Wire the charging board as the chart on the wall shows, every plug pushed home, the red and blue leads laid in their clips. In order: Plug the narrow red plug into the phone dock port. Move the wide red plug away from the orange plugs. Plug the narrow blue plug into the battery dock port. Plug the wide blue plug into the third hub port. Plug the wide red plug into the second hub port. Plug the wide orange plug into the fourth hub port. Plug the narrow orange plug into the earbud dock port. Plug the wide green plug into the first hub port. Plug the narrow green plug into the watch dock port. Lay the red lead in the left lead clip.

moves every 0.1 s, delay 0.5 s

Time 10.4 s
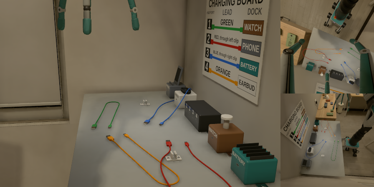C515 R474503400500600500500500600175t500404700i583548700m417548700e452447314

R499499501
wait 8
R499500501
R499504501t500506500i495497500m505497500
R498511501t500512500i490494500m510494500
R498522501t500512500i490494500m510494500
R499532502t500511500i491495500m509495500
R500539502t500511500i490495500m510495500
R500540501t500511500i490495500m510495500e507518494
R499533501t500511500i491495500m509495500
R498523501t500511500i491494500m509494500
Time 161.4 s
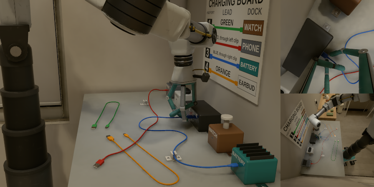C515 R537586473510600502403510476044t500553654i515507674m486507674e494491393

Ri521512505m479512505e489517500
Ri518510503m482510503e485524501
Ri514508503m485508503e483527502
Ri511507503m488507503e482528504
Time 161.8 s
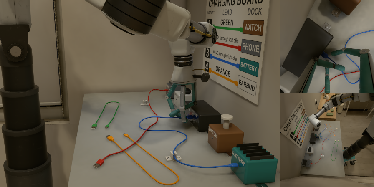C515 R537586473510600502403510476051t500553654i519511676m482511677e494491393

Ri509505503m491505503e481528505
Ri508505503m492505503e481528507
R498498500t500484507i475485492m525486492e481526507
R494493499t500451514i468481480m533481480e486517503
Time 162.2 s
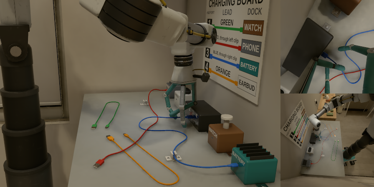C515 R537586473509600502403510476090t500553654i544525683m457525684e491496393

R488485498499501499500t500435512i469482481m531482481
R476473494499504499500i485492489m515491489
R464465488499509499500i491495497m509495497
R455469475500522499500i491495499m509495499
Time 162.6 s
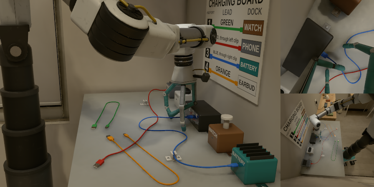C515 R537586473509600503403510476112t500553654i558533687m442533688e485505395

R452480463500535499500i495497500m505497500
R451490454500545499500i496497500m505497500
R452496450500548499500t500502499i499499499m502499499
R452498450500550499500t500506497i495497497m505497497e462486459
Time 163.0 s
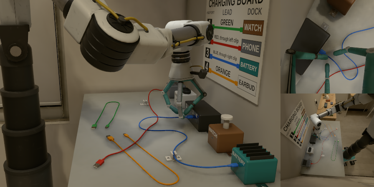C515 R534582472510599502403510478029t500490668i523513668m477513668e481509394

R453498450499550500500t500499500i499500500m501500500
R453498450499550500500t500498501m500500501
R453498450498550500500i501501502
R453498450498550499500
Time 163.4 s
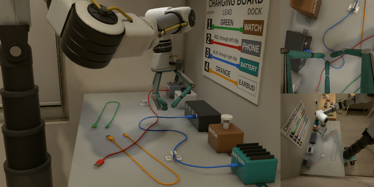C515 R519574461512599498401512512020t500485668i515509668m485508668e473505381

R453498451498550500500
R455498453498549500500e465461468
R457499455498546500500e450478475
R460505458498543500500e436496483
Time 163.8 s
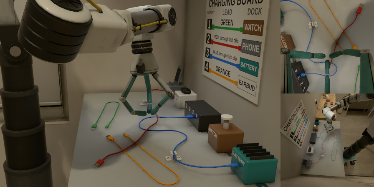C515 R503573443510599492425513564015t500486667i512507667m488507667e460500367

R462514460498539501500e429508490
R471518470498529501500e446508496
R484519483
R494513495
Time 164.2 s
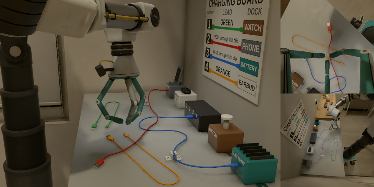C515 R487573425504599486473515595016t500485668i513508668m488507667e449487355

R499508500499501500500
hold
hold
hold
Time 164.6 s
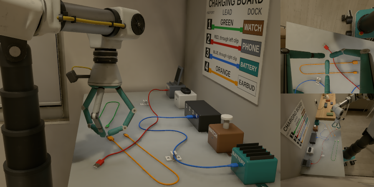C515 R474576412496599485519516597016t500485668i513508668m488507667e428488350

hold
hold
R500499502
hold
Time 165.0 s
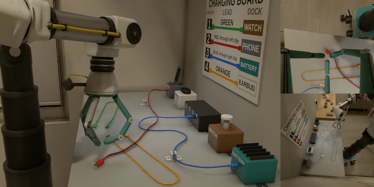C515 R472580410496599484524517596016t500485668i513508668m488507667e425489351

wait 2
R500499501t500503504
Rt500507506
Rt500507506
Rt500507505
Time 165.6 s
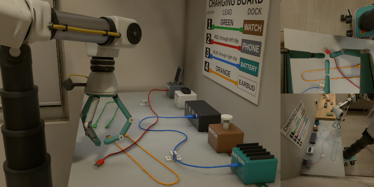C515 R472580410496599484524517596016t500485668i513508668m488507667e425489351

Rt500507505
Rt500507505
Rt500508504
Rt500511500
Rt500513497
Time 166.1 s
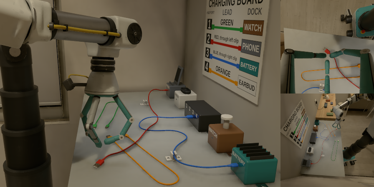C515 R472580410496599484524517596012t500491673i513508668m488507667e426489351

Rt500515495
Rt500514495
Rt500514494
Rt500514493
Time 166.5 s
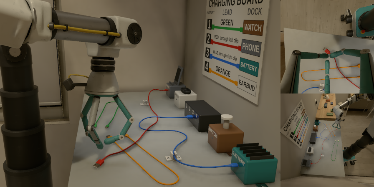C515 R472580410496599484524517596007t500500680i513508668m488507667e426489351

Rt500514493
R499501501t500513493
R500504501t500513492
R500510501t500513491
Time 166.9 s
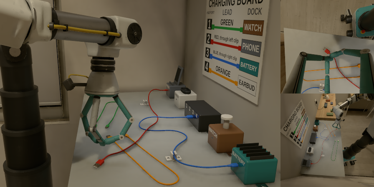C515 R472580410496599484524517596019t500518675i513508668m488507667e426489351

R501515501t500513491
R500518500499500500500t500509493
R500520500
R500519500t500501499
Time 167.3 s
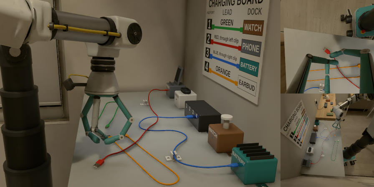C515 R472580410496599484524517596031t500536666i513508668m488507667e425489351

R500518500
R500513501
R500509501
hold
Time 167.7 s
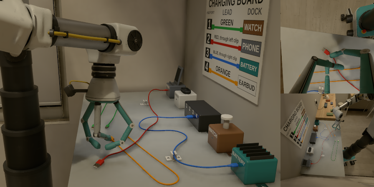C515 R473585410495598483524517596041t500552655i513508668m488507667e425492352

hold
hold
Ri491495504m509495504
hold
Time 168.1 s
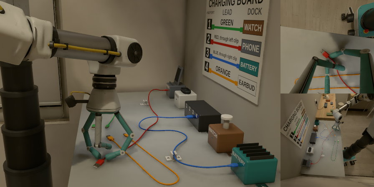C515 R473591410495598483524518595042t500553654i513508668m488507667e425495354

Ri491495504m516491488
Ri488494499m517491488
Ri483491488
Ri483494489m516496492
Ri484497490
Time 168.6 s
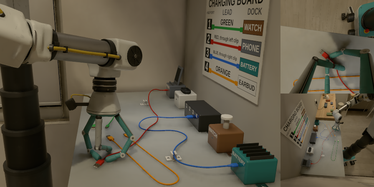C515 R473592410496598483524518596040t500553654i511507668m489506668e425495354

Ri486500493m516499492
R499499501
hold
hold
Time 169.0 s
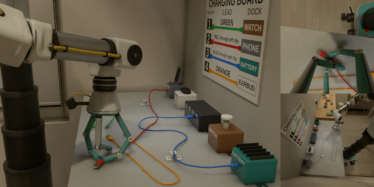C515 R473592410496598483524518596031t500553654i506499670m494498668e425495354

hold
R499494501
R500487501500499500500
R502475505500496500500e509485493
R506466510500491500500e518483493
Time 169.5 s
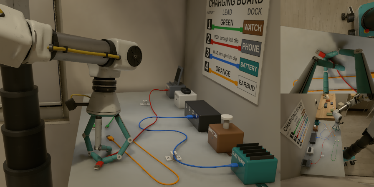C515 R473593410496598483524518595031t500553654i505497668m494498668e425495354

R515465521499481499500
R522471531498470499500
R527478539498463499500
R530483542498459500500
R531486543499459499500
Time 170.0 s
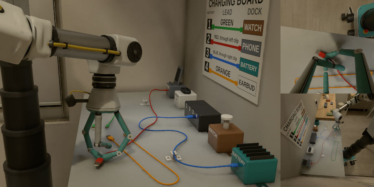C515 R473589410496598483523517596031t500553654i505498668m494498668e425494353

R530487544499458499500
R529490546500458499500
R528493548500458499500
R527498552501458499500
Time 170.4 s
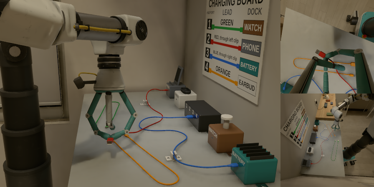C515 R480579419502598481494519598031t500553654i505498668m494497668e439492354

R526502555501458500500
R525506558501458500500
R524508559501458501500
R524510559501458501500
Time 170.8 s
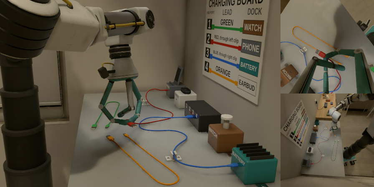C515 R491575434512598483448520583031t500553654i505498668m494498668e452498362

R526510557501460501500
R530513550501465500500
R533515541501472500500
R535517527501483500500
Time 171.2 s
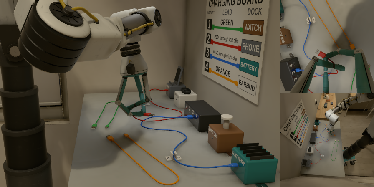C515 R501575452518598491415520548031t500553654i505498668m494498668e462506374

R535516516
R531511507
R526506504
R519502502500500499500
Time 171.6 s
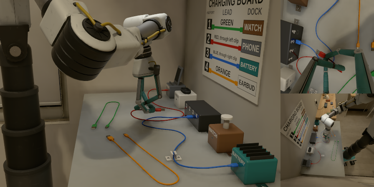C515 R510579472518598501402518504031t500553654i505498668m494498668e471512387

R512500502
hold
hold
hold
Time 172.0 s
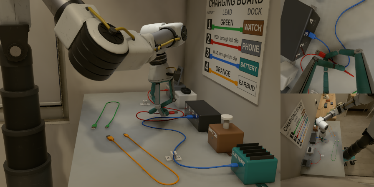C515 R522585480517599504402517489031t500553654i505498668m494498668e476514395

hold
hold
hold
R498498500
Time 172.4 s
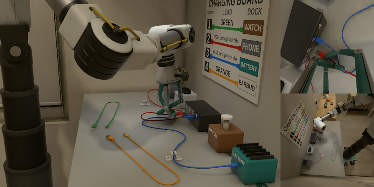C515 R528586480517598504402518489031t500553654i505498668m494498668e478514397

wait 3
R502499501501499502500
R505499502502499503500
R507499502502499503500
R507499503
hold
hold
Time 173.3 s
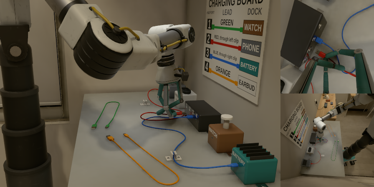C515 R528586480518598504402518489031t500553654i505498668m494498668e478514396

hold
hold
R500499500500500500500
hold
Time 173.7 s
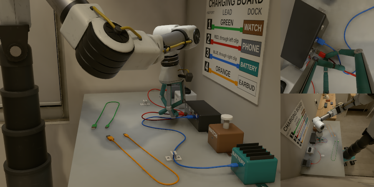C515 R530586481514599506402515488031t500553654i505498668m494498668e478513397

R501499501
R502499501
R504499502
R505499501
R504498501
hold
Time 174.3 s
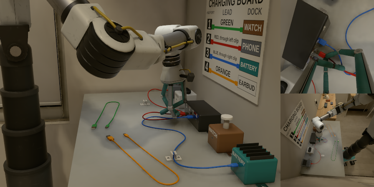C515 R531586481514599506402515488031t500553654i505498668m494498668e479513398

hold
hold
hold
R504498501i491499496m510498495
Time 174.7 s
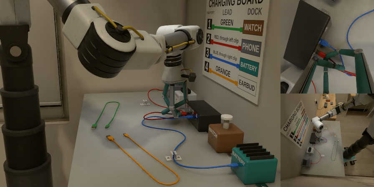C515 R532586481514599506402515488031t500553654i505498668m494498668e479513398

R508498502
R512497502
R513497502i490497495
R514496502
R514496502i494496497m505496497
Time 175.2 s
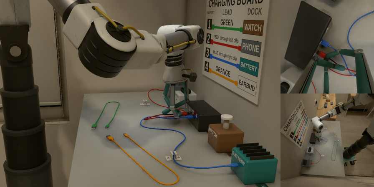C515 R533586481514599506402515488030t500553654i506499669m494499668e480513399

R513496502
R510497502
R504498501
R499499500
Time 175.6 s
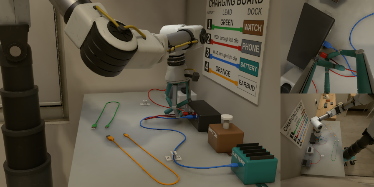C515 R535586482514599506402514488032t500553654i506503670m495503670e481513400

R498499500
R499499500
hold
hold
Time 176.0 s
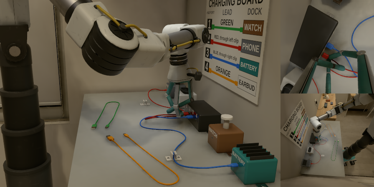C515 R536585482514599506402514488037t500553654i506508671m494509671e481513401

hold
Ri503502502m497502502
hold
Rm497502502
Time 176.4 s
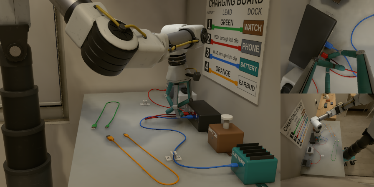C515 R535585482514599506402515488033t500553654i506505670m494505670e481513400

R500500500500500501500i504501502m496501502
Ri504501502m496501502
Ri504501502m496501502
Ri505500502m496501502
Rm496502502
